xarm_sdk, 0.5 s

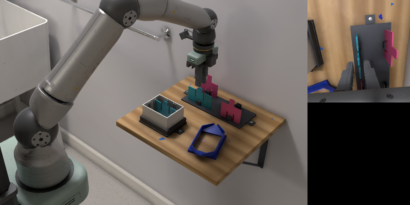R 615 -112 102, 0 0 -100, 100 1 0, 18. Base. Camera -418 -851 899, 60 56 -57, 68 -73 0
arm.set_servo_cartesian([615.2, -112.4, 102.1, -179.8, 0.1, 90.4])
arm.set_gripper_position(139)
base.move(0.0, 0.0, 0.0)

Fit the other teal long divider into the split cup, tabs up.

arm.set_servo_cartesian([614.6, -112.1, 77.3, -179.9, 0.2, 90.4])
base.move(-0.2, 0.0, 0.0)
